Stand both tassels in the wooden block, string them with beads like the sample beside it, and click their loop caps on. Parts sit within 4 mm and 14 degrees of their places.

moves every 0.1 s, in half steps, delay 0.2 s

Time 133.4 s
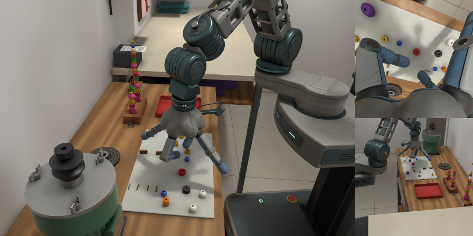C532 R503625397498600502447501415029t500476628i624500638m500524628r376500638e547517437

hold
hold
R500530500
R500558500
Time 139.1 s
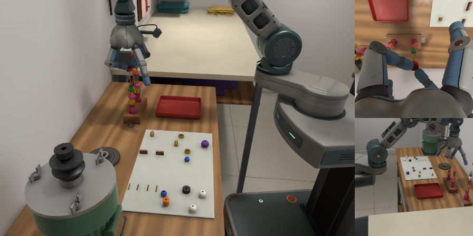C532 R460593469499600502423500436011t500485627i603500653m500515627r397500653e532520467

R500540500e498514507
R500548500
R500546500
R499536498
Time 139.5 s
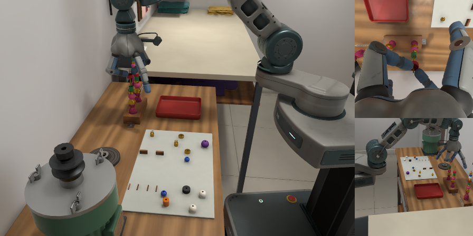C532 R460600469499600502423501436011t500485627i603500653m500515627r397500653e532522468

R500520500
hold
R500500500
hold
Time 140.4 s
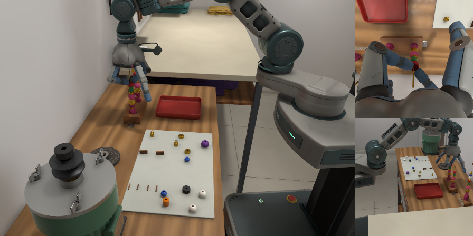C532 R460606469499600502423500436011t500485627i603500653m500515627r397500653e530524469

Rt500491501i506500497m500508501r494500497
Ri512500493m500507500r487500492
Ri513500491r484500489
Ri513500491m500502500r486500490
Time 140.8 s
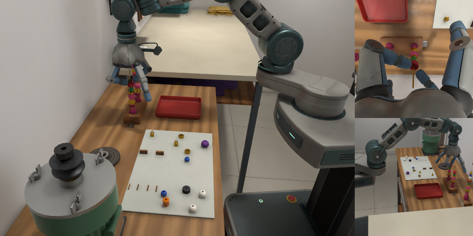C532 R460606469499600502423500436023t500479627i605500652m500521627r395500652e530524469

R500486500i510500492r491500493
R500464500i507500494r494500495
R500436500i505500496
R502412499500502500500
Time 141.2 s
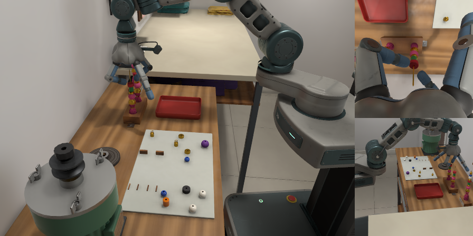C532 R460604469499600502423500436029t500476628i620500641m500524627r378500640e531524469

R518432486499504498500r499500499
R549492467
R571542452497502499500
R577562450497502499500
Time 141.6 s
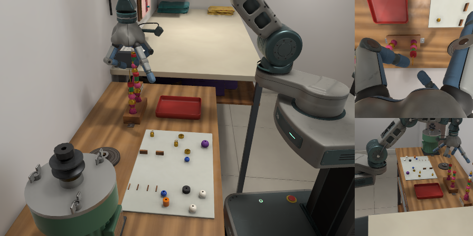C532 R462591467499600501422500437029t500476628i624500638m500524627r376500639e534519468

R575566451497504497500
R573570450
R573568452497502499500e531496496
R573568452497502499500
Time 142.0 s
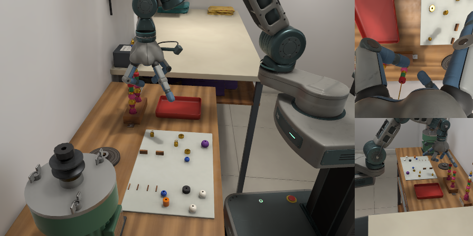C532 R478604456500600500421500439029t500476628i624500638m500524627r376500639e544514467

R572568454497504499500
R571568450
R566558455497502499500
R557546465
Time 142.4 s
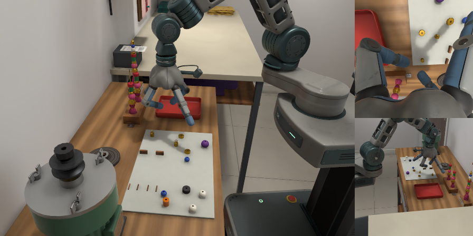C532 R493618446500600499420500440029t500476628i624500638m500524627r376500639e550513465

R540530476
R519514488499500498500
hold
R498500501
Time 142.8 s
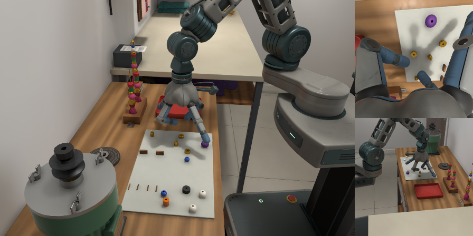C532 R504627440501600498419500441029t500476628i624500638m500524627r376500639e552513461

hold
R500506500
R498532501
R498558501
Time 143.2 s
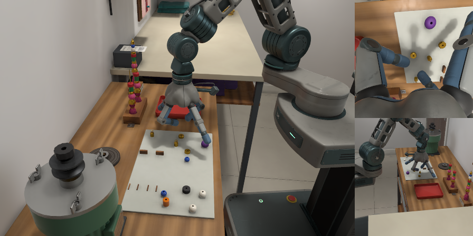C532 R504627439501600498419500441029t500476628i624500638m500524627r376500639e552513461

R498560501
R500548500
R500532500
R500520500
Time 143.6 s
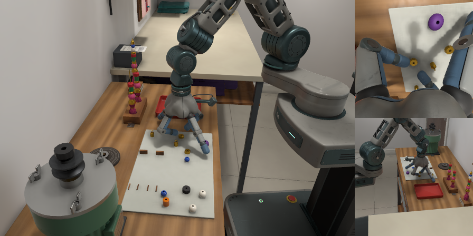C532 R503637440502600498419500441029t500476628i624500638m500524627r376500639e546517459

R500510500r499500499
Rr499500499
Ri499500501
hold
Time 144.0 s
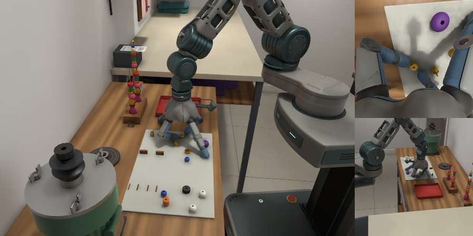C532 R503641440501600498419500441029t500476628i625500637m500524627r374500637e544519458

R500504500r501500501
Rt500505500m500495500r503500502
hold
Rt500505500m500495500
Rt500505500m500495500
Rt500505500m500495500
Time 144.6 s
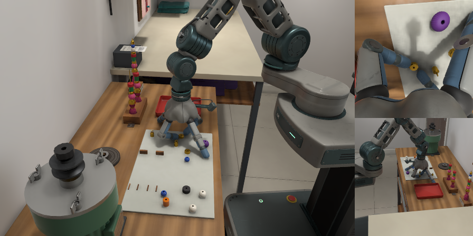C532 R503641440501600498419500441022t500480628i626500637m500521627r374500635e544519458

Rt500505500m500495500r501500502
Rt500501500m500499500
Rt500501498i497500503m500498498r503500503
Ri494500506m500497497r506500506
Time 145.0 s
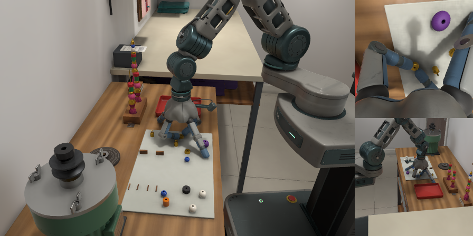C532 R503641440501600498419500441012t500485628i626500636m500516628r374500636e544519458

Rt500502498i493500507
hold
Ri493500507r507500507
R500502500
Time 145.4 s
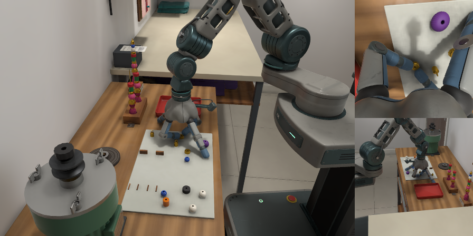C532 R503641440501600498419500441011t500485627i625500637m500515626r374500636e544519458

R500494500r507500507
R500486500i492500506r507500507
R500478500i492500506r508500506
R501464502i493500505r508500506
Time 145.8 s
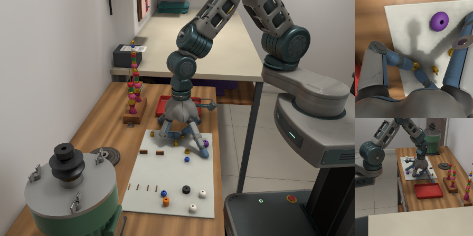C532 R503640439501600498419500441011t500485627i622500640m500515626r377500639e544519458

R499444503i493500505r507500505
R496426506i493500505r507500505
R491410510500498500500i493500505r507500505
R486402519i493500504r506500504
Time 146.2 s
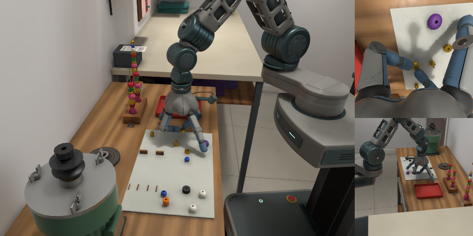C532 R503632440501600498419500441011t500485627i613500646m500515626r387500647e548515460

R478402526499498498500i494500503
R473406534499498498500e526488526
R466410539i497500502e516494524
R461416548502496499500e503498518
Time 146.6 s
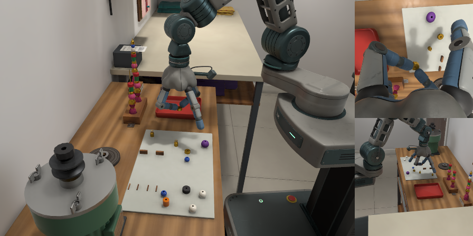C532 R500613443501600498420499440010t500485627i605500652m500515626r394500652e557508465

R455424554
R449434561
R446440569500498500500
R441452575
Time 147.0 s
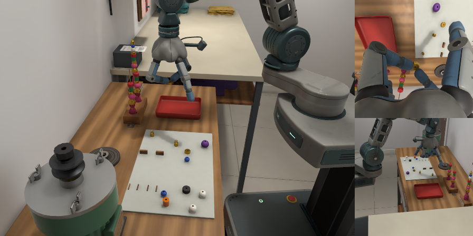C532 R492595453501600498421500438010t500485627i602500654m500515626r394500652e558507469

R438466576500496500500
R435480580
R433494580500498500500
R435510580
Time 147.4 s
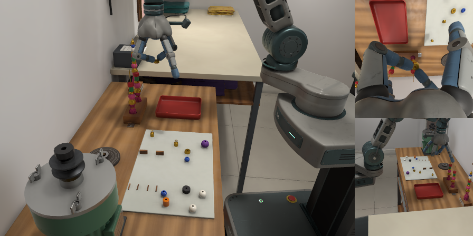C532 R481584468502600498422500437010t500485627i602500654m500515626r394500652e551510473

R441524575501498502500
R450530563
R462530545
R476522527
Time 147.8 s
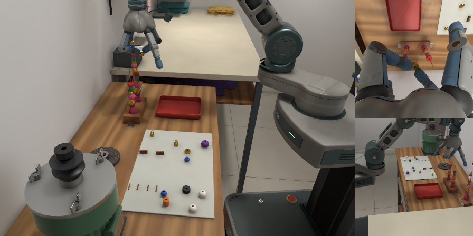C532 R467585484502600497423500436010t500485627i602500654m500515626r394500652e538518478

R489510511
hold
hold
hold
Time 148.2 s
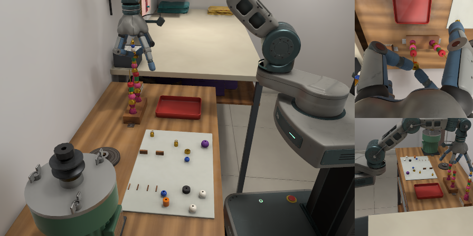C532 R462590491502600497423500436010t500485627i602500654m500515626r394500652e532523481

R498504501
R496508501
R496506501
R498504501
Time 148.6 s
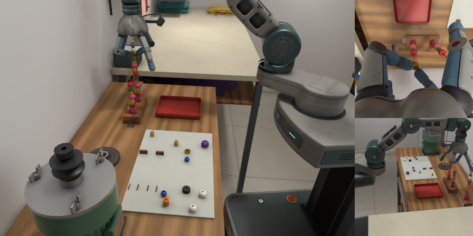C532 R462590491501600498423499436010t500485627i602500654m500515626r394500652e532523481

R500506500
R500512500
R500514500
R500518500
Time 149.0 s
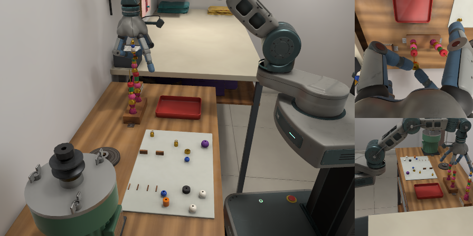C532 R461591491501600498423499436010t500485627i602500654m500515626r394500652e532524481

R502528499e498510505
R500538500e498516507
R501544502
R500544500
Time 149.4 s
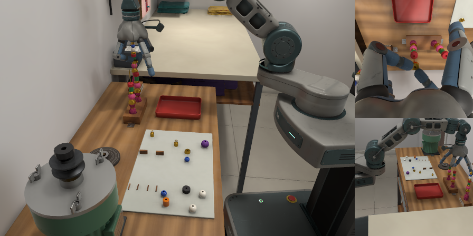C532 R461596491502600498423500436010t500485627i602500654m500515626r394500652e531525481

R500528500
hold
hold
hold
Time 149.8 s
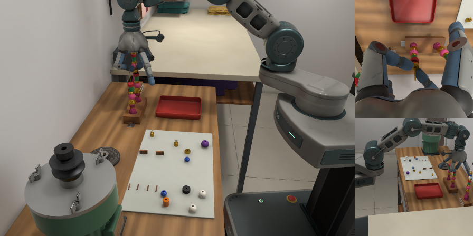C532 R461604491501600498423500436010t500485627i602500654m500515626r394500652e531528482

hold
Rm500499499
Rt500499500m500499500
Rt500498500m500502500
Rt500495500m500505500
Rt500493500i507500496m500507500r494500496
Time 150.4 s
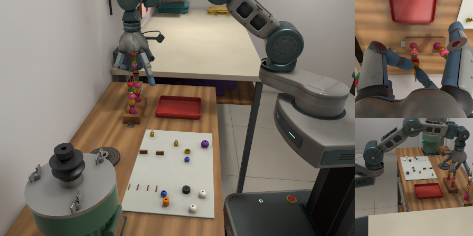C532 R461604491501600498423499436011t500485627i602500654m500515627r394500652e531528482

Rt500494500i514500491m500506500r488500492
Ri514500490m500504501r488500491
Ri513500490r489500492
R500488500i510500492r493500494
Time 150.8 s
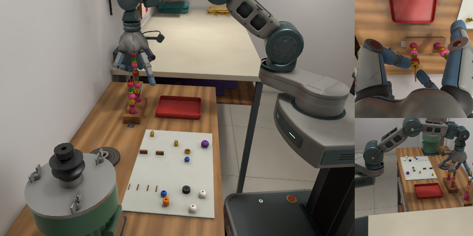C532 R461604491501600498423499436023t500479627i608500651m500521627r389500649e531528482

R500468500500502500500r494500495
R501442497500510500500i504500496
R504422494499520498500i502500498
R516434474499526498500
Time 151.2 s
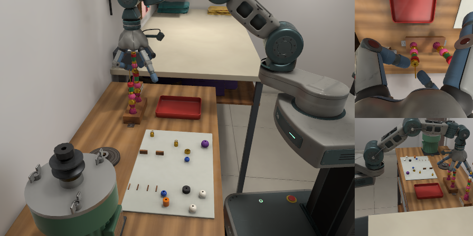C532 R461601491501600498423499436026t500477627i622500640m500523627r378500640e531527482

R535474443502528499500r499500499
R550510420502528499500
R557524415500528500500
R555532416500528500500
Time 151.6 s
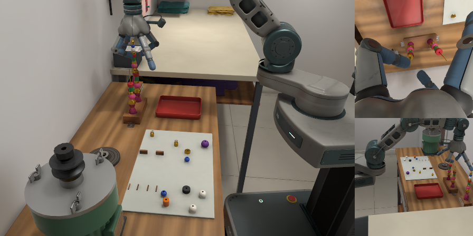C532 R465590486501600498413500450026t500477627i624500638m500523627r376500639e536520479

R555534416499528498500
R553534417499530498500
R552536419498530501500
R554538418498528501500
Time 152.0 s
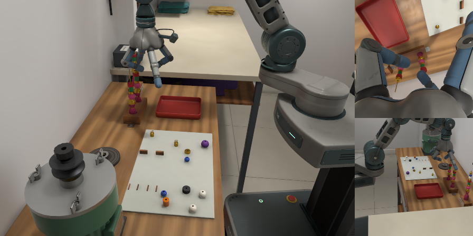C532 R477596468501600498405500469026t500477627i624500638m500523627r376500638e546512472

R554540418499528498500
R552542419499528498500e516498476
R550544420500528500500
R551546422498530501500
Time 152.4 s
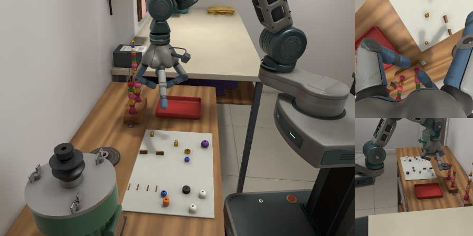C532 R488604451500600498400500490026t500477627i624500638m500523627r376500638e552509466

R548548421498530501500
R548552425499528498500
R547556430499528498500
R540554437498522501500
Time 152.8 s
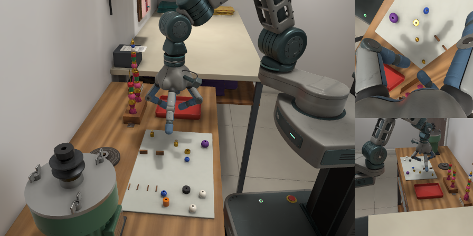C532 R498614434499600498401499512026t500477627i624500638m500523627r376500638e554509460

R532548451498512501500
R522534468
R509516486
R503504497500500500500
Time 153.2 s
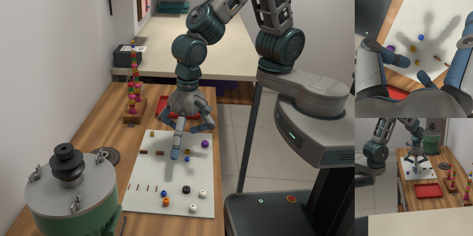C532 R507625421499600498404500527026t500477627i624500638m500523627r376500638e552510451

hold
hold
R498532501
R499560503
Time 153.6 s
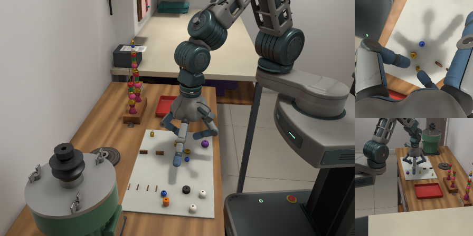C532 R508627419499600498404500528026t500477627i624500638m500523627r376500638e551511450

R498564501
R500548500
R500532500
R500520500
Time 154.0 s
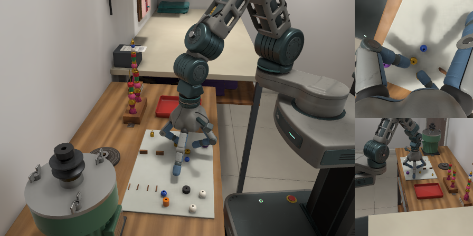C532 R508636419500600498404500527026t500477627i624500638m500523627r376500638e546515446

R500510500i499500501
hold
hold
Ri498500502r502500502
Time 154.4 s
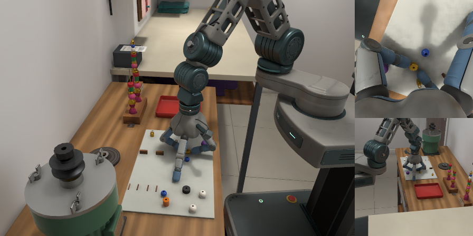C532 R508641420499600498404500527026t500477627i625500637m500523627r374500637e543517445

hold
Rt500505500i499500501m500495500
hold
Rm500495500
Rt500505500m500495500
R500504500m500495500
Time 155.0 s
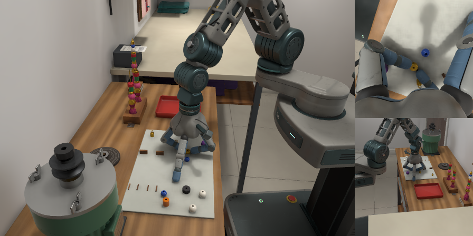C532 R508641420499600498404500527018t500482627i625500637m500519627r374500636e543517445

Rt500505500m500495500
Rt500499500m500500499
Rt500500499i497500503m500499498r503500503
Rt500501499i494500505m500498498r507500506
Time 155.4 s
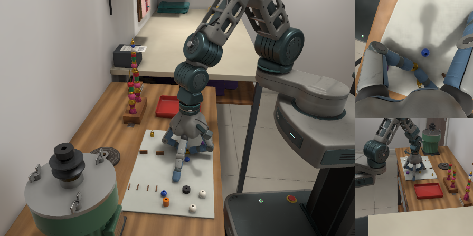C532 R508641419499600498404500527009t500486627i625500637m500514627r374500636e543517445

Rr507500507
Ri494500506
Ri493500506
R500502500r507500507
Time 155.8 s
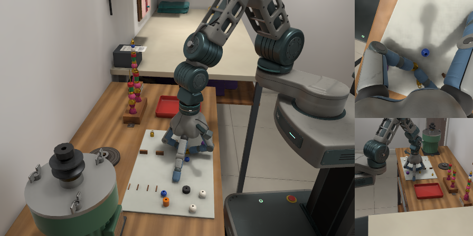C532 R508641420499600498404500527009t500486627i625500637m500514626r375500637e543517445

R500494500m500498499
R500484500r507500507
R500476500t500502499i493500505r508500506
R494462502500496500500i493500505r508500506
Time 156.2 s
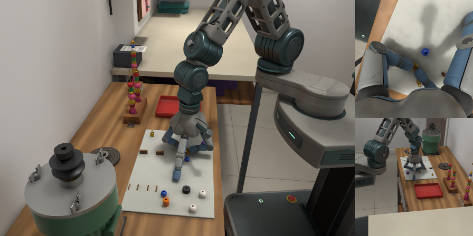C532 R508639420499600498404500527009t500486627i622500640m500514627r377500640e544517445

R487446511500490500500i493500505r507500505
R474434526500482500500i496500503r507500505
R462430541500472500500i496500503m500497498r507500505
R453432549499466498500i496500503r507500505
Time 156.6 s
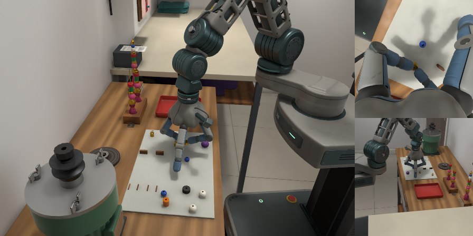C532 R506630421499600498403500522009t500486627i614500646m500514627r386500646e547513448

R448434553499464498500i496500503r506500504
R447438556502464499500i495500503
R445440556502466499500i495500503r501500500
R443442557500466500500t500502498i495500503e492506529
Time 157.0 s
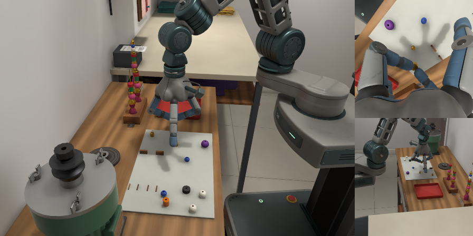C532 R496616431500600497400500498009t500486627i609500649m500514627r394500652e550510457

R442444560500464500500r501500500e487510527
R443446561500464500500i496500502r503500501e479512523
R442450560500464500500
R440452560501464502500
